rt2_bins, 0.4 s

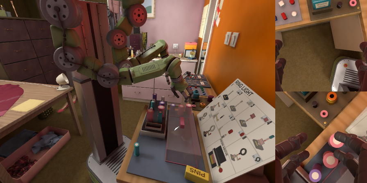R 412 250 116, 17 48 -86, 94 -35 -2, 45, tips 18 -30 147, 18 30 147, -18 31 146, -18 -30 147. L 265 411 151, 40 12 -91, 21 -98 -4, 126, tips 18 74 147, 18 -74 147, -18 -74 147, -18 74 147. Base. Camera 640 -443 495, -58 68 -45, 77 64 -3

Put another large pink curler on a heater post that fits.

0 158 137 120 134 125 136 165 128 128 128 128 128 128 128 128 128 128 128 128 128 128 128 128 128 128 0 128 128 128 128 128 128 128 128 128 128 128 128 128 128 128
